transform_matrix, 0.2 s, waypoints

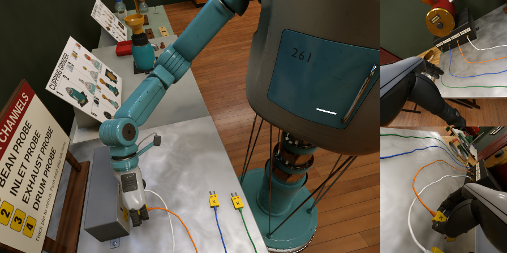R 549 -191 55, 6 -3 -100, 56 83 1, 19, tips 15 30 124, 21 64 125, 4 64 125. L 428 221 245, 0 0 -100, -100 0 0, 96, tips 15 12 123, 21 -106 124, 4 -106 125. Base. Camera 595 96 600, -46 -53 -72, -69 72 -9
right matrix: -0.826 0.561 0.059 0.549 0.560 0.828 -0.034 -0.191 -0.068 0.005 -0.998 0.055; gripper: 0.019; thumb: 0.015 0.030 0.124; index: 0.021 0.064 0.125; middle: 0.004 0.064 0.125
left matrix: 0.000 -1.000 0.000 0.428 -1.000 0.000 0.000 0.221 0.000 0.000 -1.000 0.245; gripper: 0.096; thumb: 0.015 0.012 0.123; index: 0.021 -0.106 0.124; middle: 0.004 -0.106 0.125
base: 0.000 0.000 0.000

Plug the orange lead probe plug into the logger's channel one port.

right matrix: -0.824 0.563 0.061 0.551 0.561 0.827 -0.038 -0.193 -0.072 0.003 -0.997 0.054; gripper: 0.004; thumb: 0.018 0.057 0.113; index: 0.020 0.046 0.118; middle: 0.004 0.054 0.121
